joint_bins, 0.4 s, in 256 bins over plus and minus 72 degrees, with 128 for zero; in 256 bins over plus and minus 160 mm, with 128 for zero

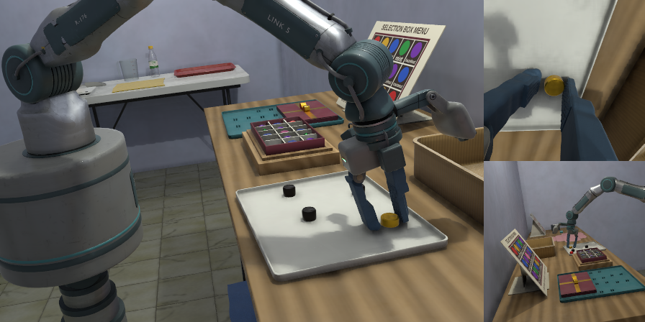R joints 55 59 67 11 43 46, 484 -590 21, 22 -7 -97, 92 -31 23, 35. Torso joints 157. Base. Camera -7 -1086 376, 39 86 -33, 89 -44 -11

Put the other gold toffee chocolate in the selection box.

128 128 128 128 128 129 62 128 128 128 128
